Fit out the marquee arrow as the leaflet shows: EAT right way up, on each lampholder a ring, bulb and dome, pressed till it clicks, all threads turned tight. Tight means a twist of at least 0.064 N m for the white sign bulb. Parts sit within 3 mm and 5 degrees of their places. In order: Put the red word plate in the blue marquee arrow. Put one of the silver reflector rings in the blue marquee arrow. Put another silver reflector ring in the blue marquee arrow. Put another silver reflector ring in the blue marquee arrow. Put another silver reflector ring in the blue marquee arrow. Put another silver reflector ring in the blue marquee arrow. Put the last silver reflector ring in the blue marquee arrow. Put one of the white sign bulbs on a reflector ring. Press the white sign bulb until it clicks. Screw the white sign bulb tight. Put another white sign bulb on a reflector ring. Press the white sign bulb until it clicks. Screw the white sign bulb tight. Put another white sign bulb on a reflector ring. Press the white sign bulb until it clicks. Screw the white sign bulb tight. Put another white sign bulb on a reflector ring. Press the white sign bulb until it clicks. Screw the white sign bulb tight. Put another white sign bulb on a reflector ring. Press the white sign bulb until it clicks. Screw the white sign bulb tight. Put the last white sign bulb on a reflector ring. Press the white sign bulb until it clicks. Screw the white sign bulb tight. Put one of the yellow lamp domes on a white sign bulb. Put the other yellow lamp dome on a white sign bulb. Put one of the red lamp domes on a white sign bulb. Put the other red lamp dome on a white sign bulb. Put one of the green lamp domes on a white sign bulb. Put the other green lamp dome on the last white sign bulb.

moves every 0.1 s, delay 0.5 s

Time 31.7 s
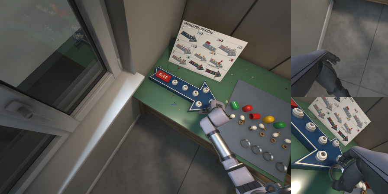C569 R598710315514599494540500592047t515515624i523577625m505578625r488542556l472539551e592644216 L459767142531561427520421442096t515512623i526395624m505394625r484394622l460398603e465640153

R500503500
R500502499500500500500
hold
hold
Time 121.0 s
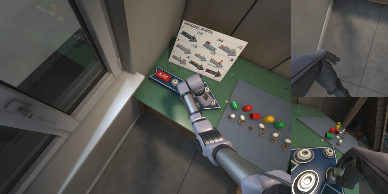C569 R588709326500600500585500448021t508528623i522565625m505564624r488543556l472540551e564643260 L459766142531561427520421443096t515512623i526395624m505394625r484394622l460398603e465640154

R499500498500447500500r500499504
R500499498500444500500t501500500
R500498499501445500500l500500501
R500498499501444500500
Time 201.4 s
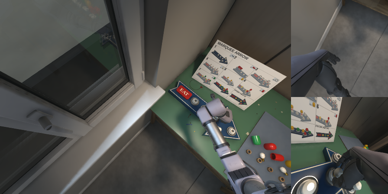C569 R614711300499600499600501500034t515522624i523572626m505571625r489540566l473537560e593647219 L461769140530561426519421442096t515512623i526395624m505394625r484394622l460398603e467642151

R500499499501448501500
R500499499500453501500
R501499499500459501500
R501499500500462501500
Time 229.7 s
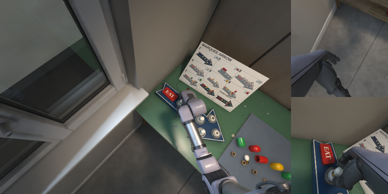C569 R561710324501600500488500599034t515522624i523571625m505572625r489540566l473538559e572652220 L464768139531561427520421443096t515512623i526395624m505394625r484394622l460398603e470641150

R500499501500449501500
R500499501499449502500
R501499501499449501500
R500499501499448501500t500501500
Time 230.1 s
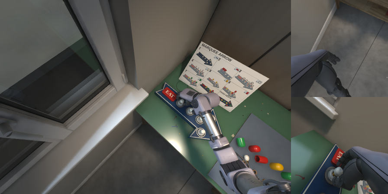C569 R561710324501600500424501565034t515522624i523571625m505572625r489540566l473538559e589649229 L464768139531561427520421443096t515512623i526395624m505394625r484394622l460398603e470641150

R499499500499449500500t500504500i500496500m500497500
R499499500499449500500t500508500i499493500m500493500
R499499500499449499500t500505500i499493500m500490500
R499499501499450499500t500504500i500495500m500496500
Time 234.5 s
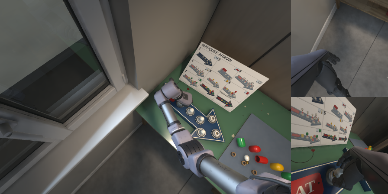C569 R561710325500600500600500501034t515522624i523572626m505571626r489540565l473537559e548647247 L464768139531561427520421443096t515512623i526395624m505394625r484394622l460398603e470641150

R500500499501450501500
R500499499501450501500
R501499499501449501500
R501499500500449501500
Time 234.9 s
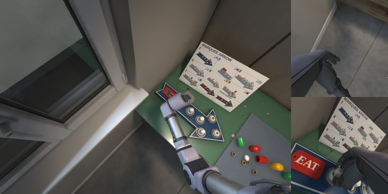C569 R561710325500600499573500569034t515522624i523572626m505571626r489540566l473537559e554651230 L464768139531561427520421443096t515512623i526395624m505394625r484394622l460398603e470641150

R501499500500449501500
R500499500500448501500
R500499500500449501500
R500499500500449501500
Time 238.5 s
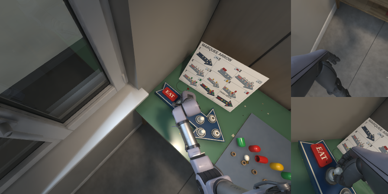C569 R561710324498600499535501594017t515530624i522563626m505562625r488542556l472540551e566653221 L464768139531561427520421443096t515512623i526395624m505394625r484394622l460398603e470641150

R500499501499550499500t500500499i500501500m500501500
R500499501499536499500t500499500
R500498501499516499500i500501500m500501500
Ri500501499m500500499
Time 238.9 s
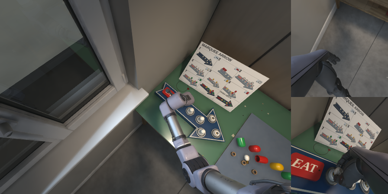C569 R561711325499600500590501544017t515530624i522563626m505562625r488543556l472540550e553651231 L464768139531561427520421443096t515512623i526395624m505394625r484394622l460398603e470641150

Rt500499500i500502500m500502500
R499500500t500495500i501506500m500506500r500499501l500499501
Rt500493500i501507500m500506500r500499505l500499504
Rt500495500r500497507l501498506
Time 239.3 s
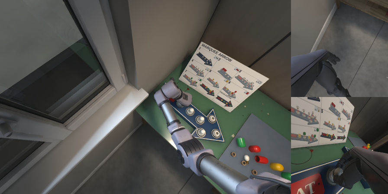C569 R561710325500600501599500486021t515528624i522564626m505564625r488543556l472540550e548647248 L464768139531561427520421443096t515512623i526395624m505394625r484394622l460398603e470641150

R499501500t500498500m500502500r500498507l500498506
Rr500499505l500499504
Rl500500503
Rr500500502l500500502
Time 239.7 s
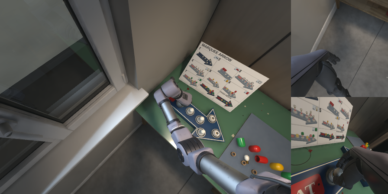C569 R561710325500600500599500485028t515525624i522568626m505568625r488542557l472540551e548646249 L464768139531561427520421443096t515512623i526395624m505394625r484394622l460398603e470641150

hold
R500500500500494500500
R500500500500473500500
R499500499500454501500
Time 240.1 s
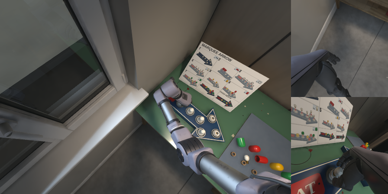C569 R561710325500600500599500485034t515522624i523572625m505571625r489540565l473538558e547646249 L464768139531561427520421443096t515512623i526395624m505394625r484394622l460398603e470641150

R499501497500446500500
R500500499501445500500
R500499500501444500500
R500499499501445500500
R500500499501445500500
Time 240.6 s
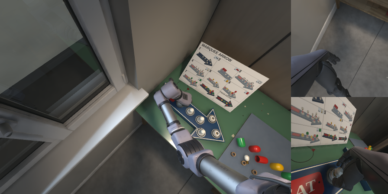C569 R561710325500600500600500502034t515522624i523572625m505571625r489540566l473538559e548648245 L464768139531561427520421443096t515512623i526395624m505394625r484394622l460398603e470641150

R501500499501445501500
R501499500500446501500
R501499500500445501500
R500499500500445501500
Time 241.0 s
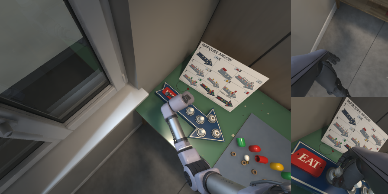C569 R560711325500600499568501574034t515522624i523572625m505571625r489540566l473538559e556652226 L464768139531561427520421443096t515512623i526395624m505394625r484394622l460398603e470641150

R500499500500444502500
R500498501500445502500
R501498501500444502500
R501499501499445501500
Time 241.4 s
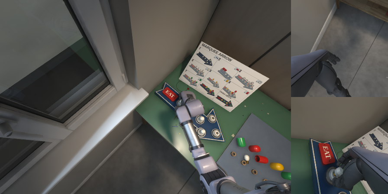C569 R561711324501600499494501600034t515522624i523572625m505571625r489540566l473538559e572652221 L464768139531561427520421443096t515512623i526395624m505394625r484394622l460398603e470641150

R500499501499445501500
R500498501499446501500
R500498501499444501500t500502500i500498500m500498500
R500499501498444500500t500505500i499494500m500494500
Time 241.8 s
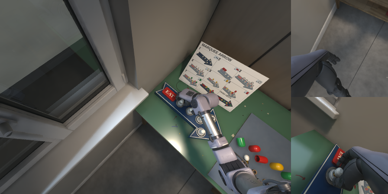C569 R561711324501600500423501564034t515522624i523572625m505571625r489540566l473538559e589648231 L464768139531561427520421443096t515512623i526395624m505394625r484394622l460398603e470641150

R499499500498446500500t500509500i499491500m500491500
R499499500499444500500t500509500i500495500m500495500
R499498500499457499500t500503500i500495500m500495500
R499498500499498499500t500501499i500498499m500499499
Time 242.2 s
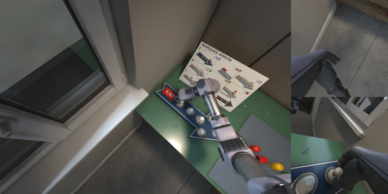C569 R561711324501600501401501488034t515522624i523572625m505571625r489540566l473538559e587644252 L464768139531561427520421443096t515512623i526395624m505394625r484394622l460398603e470641150

R500500499499536499500t501508497i500494498m500496498r500500498l500500498
R502500498499553499500t501515495i499492497m500494497r500500497
R500500499500554500500t502515496i499492498l500500497
R499500499500555501500t503515496i499491498m500493498r500500497
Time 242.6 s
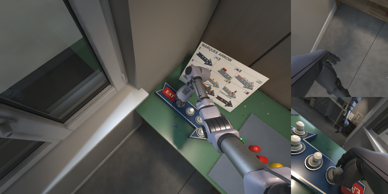C569 R561711324499600501440500420020t515529624i522565625m505564625r489540566l473538559e570637271 L464768139531561427520421443096t515512623i526395624m505394625r484394622l460398603e470641150

R499499498500556502500m500494498r500500497l500500498
R499499498500556502500l500500498
R498500498500556501500r500500497l500500498
R498500498501555501500
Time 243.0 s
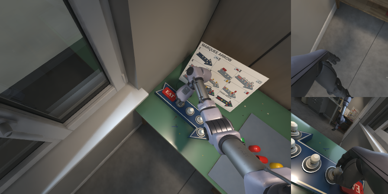C569 R561711324501600500419501442018t514530623i522564625m505562624r489540564l473538558e576640266 L464768139531561427520421443096t515512623i526395624m505394625r484394622l460398603e470641150

R498500498501555501500t504516496r500501497l500501498
R497500499501555500500
R497500499501555500500
R497500499501554500500r500501498l500501498
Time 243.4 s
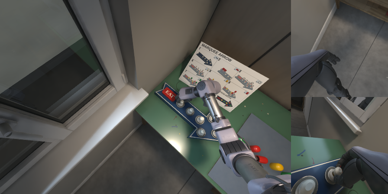C569 R561711324501600499402501519017t514529624i522563625m505561624r489540561l473538555e590646245 L464768139531561427520421443096t515512623i526395624m505394625r484394622l460398603e470641150

R497500500500555500500
R496500500500555500500
R496500501501555499500
R496500501501555499500
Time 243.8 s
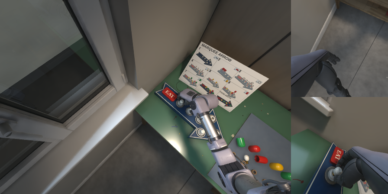C569 R561711324500600499447501585017t514530624i522563625m505561625r488541558l473538553e584650226 L465768139531561427520421443096t515512623i526395624m505394625r484394622l460398603e469641150

R497500502500555499500
R497500502500556499500
R497500502500555499500t503510497i499494498m500496498r500501500l500501500
R498500503500555500500t501502500i500499500m500499500r500501500l500501500
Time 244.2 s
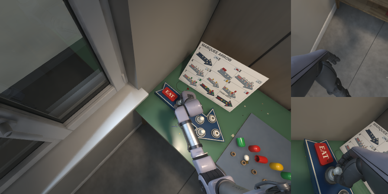C569 R561711324499600499525501597017t514530624i522564626m505561625r488542556l472539551e566652221 L464768139531561427520421443096t515512623i526395624m505394625r484394622l460398603e469641150

R498499503500549500500t500499500i500501500m500501500r500499500l500499500
R499499502499529499500r500499500l500499500
R499499501t500499500i500501500m500500499
Ri500501500
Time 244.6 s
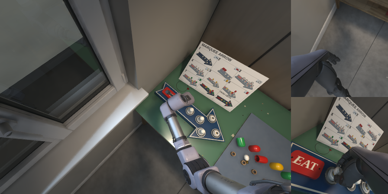C569 R561711324500600500587500548017t514530624i522564626m505561625r488542556l472539551e552651232 L464768139531561427520421443096t515512623i526395624m505394625r484394622l460398603e470641150

R499500501500500500500t500496500i500504500m500502500
Rt501494500i501506500m500507500r500499504l500499503
Rm500508500r500499505l500499505
Rr500499508l500498505
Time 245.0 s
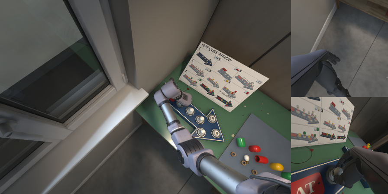C569 R561711325500600500599500487021t514529624i522565626m505564625r488542556l472539551e548646249 L464768139531561427520421443096t515512623i526395624m505394625r484394622l460398603e470641150

R500500499500494500500m500501500l500499505
R500500499500474500500r500500504
R500501499500456500500r500500502l500500503
R500501498500448500500
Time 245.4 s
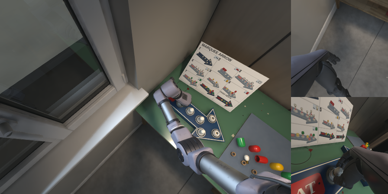C569 R561711325500600500599500485027t514526624i522569626m505567625r488541556l473539552e547646250 L464768139531561427520421443096t515512623i526395624m505394625r484394622l460398603e470641150

R500500499500446500500r500500501
R500499500501447500500
R500499500501446501500
R500500499501446501500
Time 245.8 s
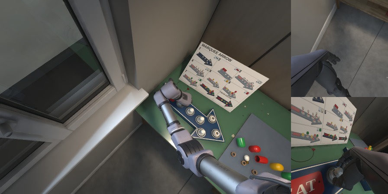C569 R561711325500600500600500502034t515523624i523572626m505572625r489540564l473537558e548648245 L464768139531561427520421443096t515512623i526395624m505394625r484394622l460398603e470641150

R501500499501446501500
R501499500501447501500
R501499500501446501500
R501499500500447501500
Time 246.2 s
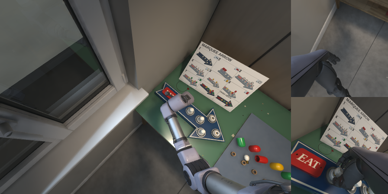C569 R560711325500600499570500571034t515523624i523572626m505572625r489540566l473537560e555652227 L464768139531561427520421443096t515512623i526395624m505394625r484394622l460398603e470641150

R500499500500446501500
R500498501500447501500
R500499500499447501500
R501499500499447502500
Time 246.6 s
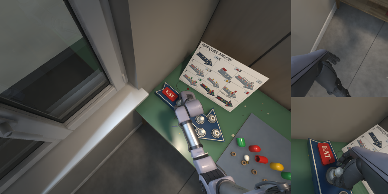C569 R561711324501600499497501600034t515523624i523572626m505572625r489540566l473537560e571652220 L464768139531561427520421443096t515512623i526395624m505394625r484394622l460398603e470641150

R501498501499446502500
R501498501499445501500
R500499501499446501500t500502500i500496499m500498500
R499499501499447501500t500505500i499493499m500495500
